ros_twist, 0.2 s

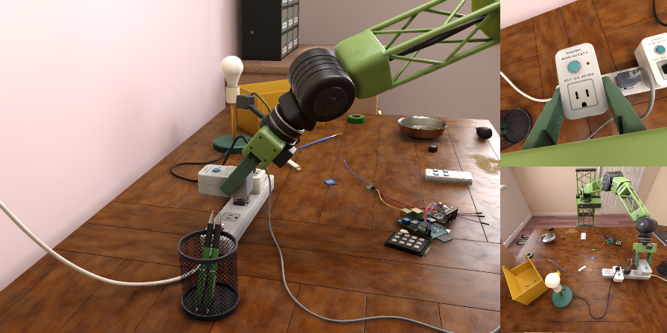R 1257 324 106, 64 -3 -77, -5 -100 0, 53. Base. Camera 1015 1091 453, 24 -90 -37, -97 -26 -2

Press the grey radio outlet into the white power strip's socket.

twist: {linear: {x: 0.011, y: -0.001, z: -0.014}, angular: {x: 0.00, y: 0.00, z: 0.00}}
gripper: {position: 0.044}
cmd_vel: {linear: {x: 0.000, y: 0.000}, angular: {z: 0.00}}
